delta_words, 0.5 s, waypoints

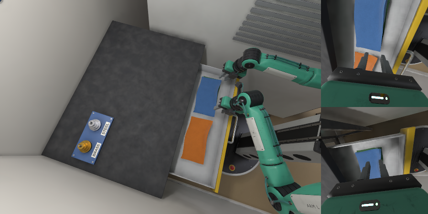R 370 801 430, -21 98 6, 93 22 -31, 26. L 319 787 230, -23 97 8, 92 24 -31, 38. Base. Camera 1606, 0 96 30, 100 0 0

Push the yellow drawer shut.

R left 3 up 42 away 1 tipright 1 L right 54 up 31 near 46 tipaway 3 tipleft 9 B500500500
